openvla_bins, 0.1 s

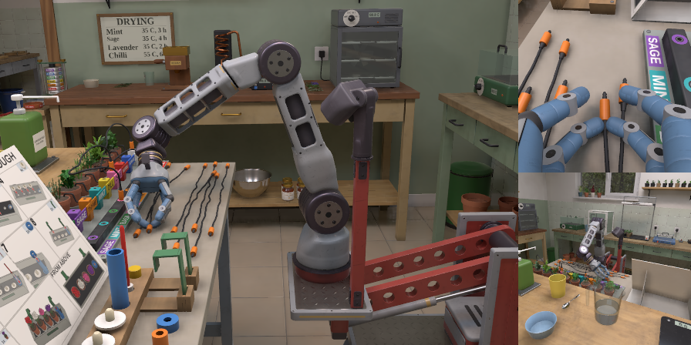R -258 111 1228, 9 84 -54, -99 4 -10, 30, tips 18 -23 147, 18 23 147, -18 9 145, -18 -9 144. Base. Camera 1295, -2 -95 -30

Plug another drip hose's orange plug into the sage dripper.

131 113 129 128 130 128 61 128 128 128 128 128 128 128 128 128 128 128 128 128 128 128
